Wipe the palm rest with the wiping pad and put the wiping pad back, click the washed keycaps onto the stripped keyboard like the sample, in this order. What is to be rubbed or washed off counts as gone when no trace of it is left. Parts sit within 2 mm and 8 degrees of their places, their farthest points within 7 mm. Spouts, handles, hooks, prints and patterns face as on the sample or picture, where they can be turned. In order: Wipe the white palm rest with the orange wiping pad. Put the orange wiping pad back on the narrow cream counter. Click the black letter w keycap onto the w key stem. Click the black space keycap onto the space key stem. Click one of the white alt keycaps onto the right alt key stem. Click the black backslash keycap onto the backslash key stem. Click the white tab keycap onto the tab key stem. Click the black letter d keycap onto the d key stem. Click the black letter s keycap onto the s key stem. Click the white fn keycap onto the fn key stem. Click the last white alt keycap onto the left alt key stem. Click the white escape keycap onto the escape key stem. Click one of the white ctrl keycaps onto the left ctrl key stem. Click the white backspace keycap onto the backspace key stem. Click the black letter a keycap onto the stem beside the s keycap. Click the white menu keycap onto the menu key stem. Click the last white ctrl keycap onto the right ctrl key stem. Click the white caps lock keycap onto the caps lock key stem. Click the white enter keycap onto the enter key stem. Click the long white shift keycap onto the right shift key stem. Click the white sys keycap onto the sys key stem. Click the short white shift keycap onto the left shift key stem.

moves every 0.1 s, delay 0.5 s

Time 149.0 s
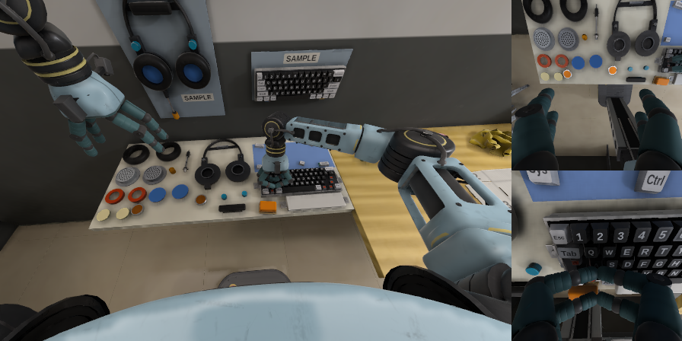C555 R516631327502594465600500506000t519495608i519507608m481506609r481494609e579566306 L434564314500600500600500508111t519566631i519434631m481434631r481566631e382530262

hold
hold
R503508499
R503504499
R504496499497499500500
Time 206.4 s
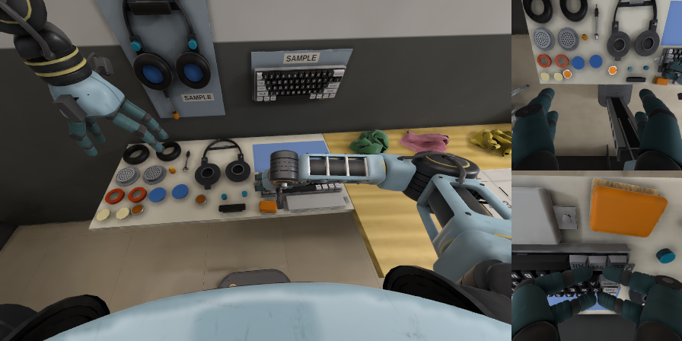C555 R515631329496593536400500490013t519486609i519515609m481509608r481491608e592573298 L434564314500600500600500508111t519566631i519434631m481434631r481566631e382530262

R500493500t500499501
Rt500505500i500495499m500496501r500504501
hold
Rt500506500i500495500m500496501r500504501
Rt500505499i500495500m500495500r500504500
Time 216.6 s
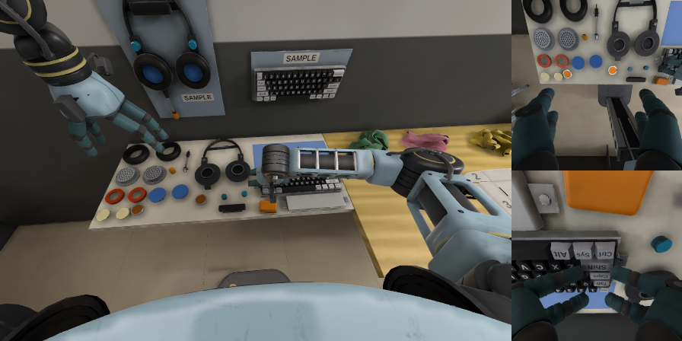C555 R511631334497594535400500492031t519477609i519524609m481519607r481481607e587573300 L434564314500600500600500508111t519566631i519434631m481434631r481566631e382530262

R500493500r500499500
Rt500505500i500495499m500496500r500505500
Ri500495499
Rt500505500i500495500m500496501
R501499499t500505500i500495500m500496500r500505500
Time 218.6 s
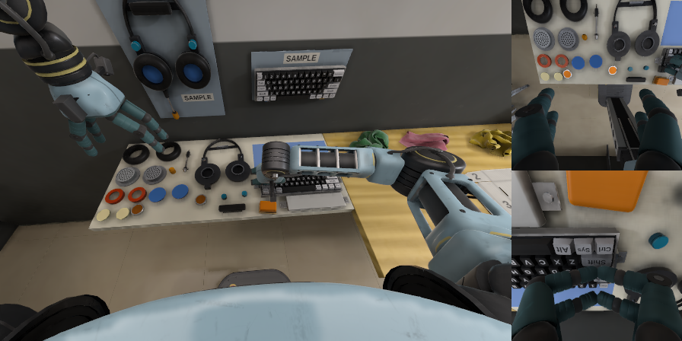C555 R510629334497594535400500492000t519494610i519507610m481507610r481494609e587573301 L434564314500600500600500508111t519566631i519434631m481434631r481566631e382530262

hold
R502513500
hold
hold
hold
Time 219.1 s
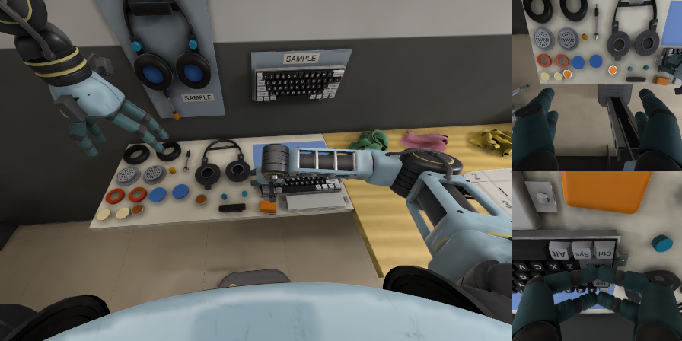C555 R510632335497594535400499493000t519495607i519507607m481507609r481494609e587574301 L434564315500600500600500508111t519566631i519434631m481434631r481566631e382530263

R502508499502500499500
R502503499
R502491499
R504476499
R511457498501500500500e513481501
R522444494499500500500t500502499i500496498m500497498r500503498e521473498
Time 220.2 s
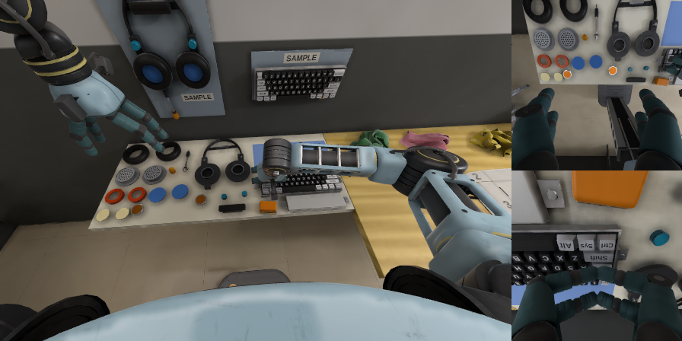C555 R513624334497594535400500492000t519495609i519507609m481506609r481494609e590569300 L434564314500600500600500508111t519566631i519434631m481434631r481566631e382529262

R579488479493500499500t500496500i500505500m500505500r500495500
R579495479493501499500t500488505i500513505m500513505r500486505
R578499479493501499500t500493505i500506503m500507503r500493503
R572500481493500499500t500487508i500515509m500515509r500485509
R562500483494500499500i500510507m500510507r500490507
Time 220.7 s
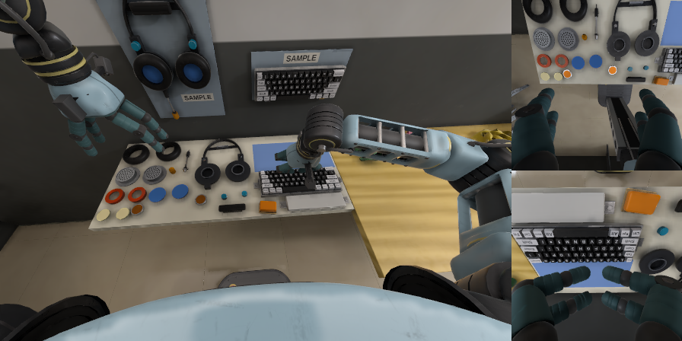C555 R533605329497595530400499492017t519483609i519516609m481516609r481485609e607560290 L434564314500600500600500508111t519566631i519434631m481434631r481566631e382530262

R545500488t500486513i500520517m500520517r500480517
R528500492t500488510i500511509m500511509r500489509
R514500496498500499500t500484511i500516510m500516510r500484510
Rt500479506i500522505m500522505r500479505
Rt500482504i500521504m500521504r500479504
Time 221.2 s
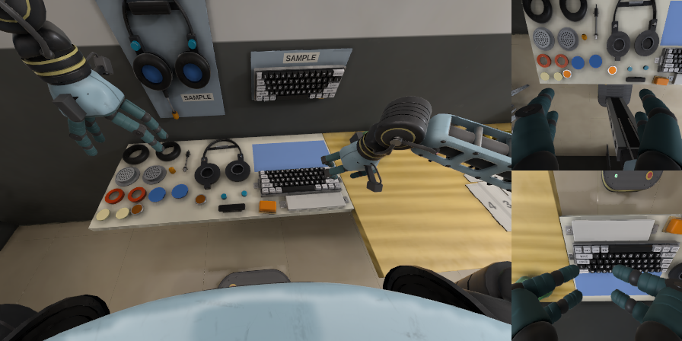C555 R567602321497598520400499492046t518468616i519530615m481530615r481470615e626550256 L434563315500600500600500508111t519566631i519434631m481434631r481566631e382530263

Rt500487500
hold
hold
hold
hold
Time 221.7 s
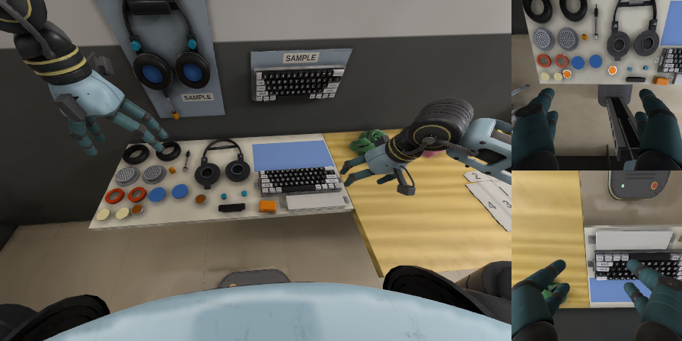C555 R577602318498599517400499492098t518442631i519556631m481556631r481444631e627548250 L434563315500600500600500508111t519566631i519434631m481434631r481566631e382530263

hold
hold
hold
hold
hold
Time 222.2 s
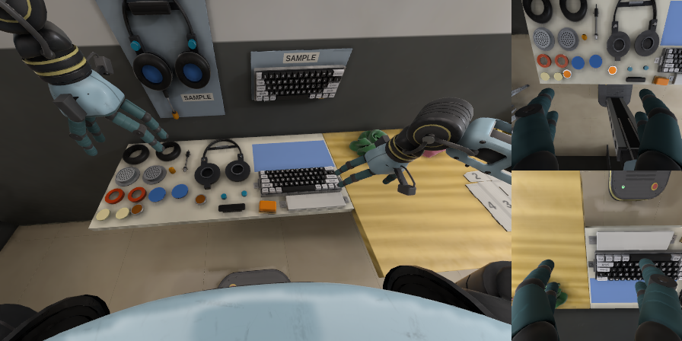C555 R577602318498599517400500492112t518434631i519566631m481566631r481434631e627548250 L434563315500600500600500508111t519566631i519434631m481434631r481566631e382530263

hold
hold
hold
hold
hold
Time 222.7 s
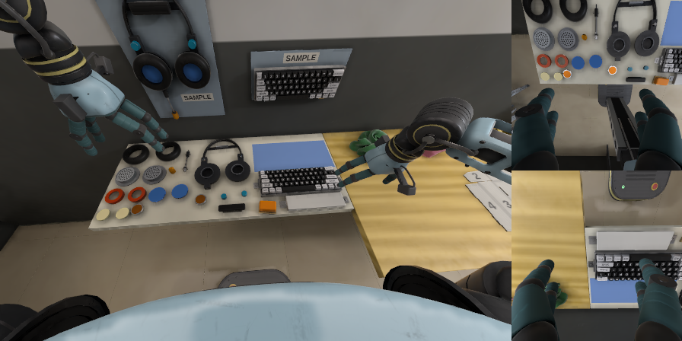C555 R577602318498599517400500492112t518434631i519566631m481566631r481434631e627548250 L434563315500600500600500508111t519566631i519434631m481434631r481566631e382530263

done
